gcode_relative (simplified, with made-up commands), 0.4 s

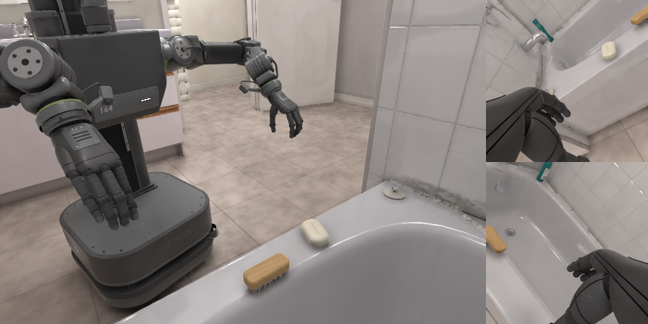R 532 -243 224, 0 0 -100, 100 0 0, 81, tips 13 -10 103, 18 89 104, 3 90 105, -11 90 102, -24 88 86. L 426 309 141, 0 0 -100, -100 2 0, 57, tips 13 -5 104, 18 -74 106, 3 -74 105, -10 -74 102, -24 -76 91. Camera 925 -368 453, -63 64 -44, 73 68 -6

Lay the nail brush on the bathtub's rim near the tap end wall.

T1 G91 G1 X0.1 Y0.0 Z-0.2
T2 G91 G1 X52.1 Y-82.0 Z-12.0 A0.1 B0.0 C-2.7 S56.8
